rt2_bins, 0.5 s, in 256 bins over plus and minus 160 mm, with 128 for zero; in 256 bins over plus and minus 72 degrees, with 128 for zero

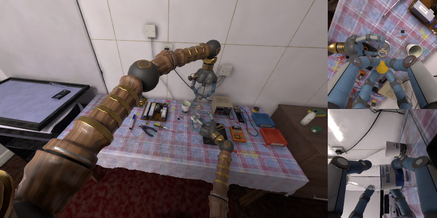R 813 -134 858, 82 57 0, -40 57 -71, 73, tips 0 -48 178, 47 -5 177, -4 45 178, -46 4 178. L 816 -130 1053, 0 0 -100, 19 98 0, 26, tips 0 22 179, 23 0 179, 0 -23 178, -23 0 178. Camera 100 11 1533, 75 11 -66, 14 -99 0

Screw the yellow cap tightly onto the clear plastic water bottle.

0 128 128 128 128 128 128 178 128 128 128 128 128 128 128 128 128 128 128 128 128 128 94 128 128 128 241 128 123 124 122 128 124 128 135 125 134 128 124
